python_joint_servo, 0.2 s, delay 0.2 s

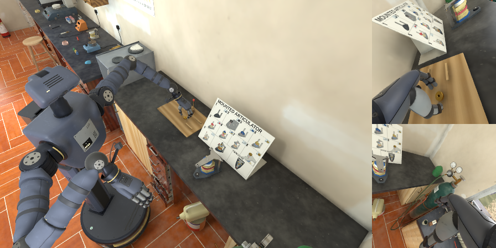R joints 92 54 -66 126 -109 98 -113, 472 -189 1169, 0 0 -100, 100 0 0, 96, tips 15 -12 123, 21 106 124, 4 106 125, -13 107 122, -28 104 102. L joints 24 96 -57 93 115 -22 -30, 433 556 897, 0 1 -100, -98 18 0, 42, tips 15 -18 124, 24 -76 125, 6 -75 125, -10 -40 66, -21 -39 60. Torso joints 737. Base. Camera 780 -496 1973, -21 65 -73, 95 30 -1
right.servo_j([1.605, 0.937, -1.145, 2.207, -1.902, 1.707, -1.970])
right.gripper.move(0.096)
right.move_thumb(0.015, -0.012, 0.123)
right.move_index(0.021, 0.106, 0.124)
right.move_middle(0.004, 0.106, 0.125)
right.move_ring(-0.013, 0.107, 0.122)
right.move_little(-0.028, 0.104, 0.102)
left.servo_j([0.422, 1.676, -0.993, 1.615, 2.015, -0.391, -0.524])
left.gripper.move(0.042)
left.move_thumb(0.015, -0.018, 0.124)
left.move_index(0.024, -0.076, 0.125)
left.move_middle(0.006, -0.075, 0.125)
left.move_ring(-0.010, -0.040, 0.066)
left.move_little(-0.021, -0.039, 0.060)
torso.move(0.737)
base.move(0.000, 0.000, 0.000)

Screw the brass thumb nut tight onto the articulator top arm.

right.servo_j([1.605, 0.938, -1.145, 2.208, -1.902, 1.706, -1.970])
left.servo_j([0.416, 1.642, -1.014, 1.585, 2.048, -0.368, -0.574])
left.gripper.move(0.035)
left.move_thumb(0.015, -0.021, 0.124)
left.move_index(0.025, -0.074, 0.125)
left.move_middle(0.006, -0.074, 0.125)
left.move_ring(-0.010, -0.040, 0.067)
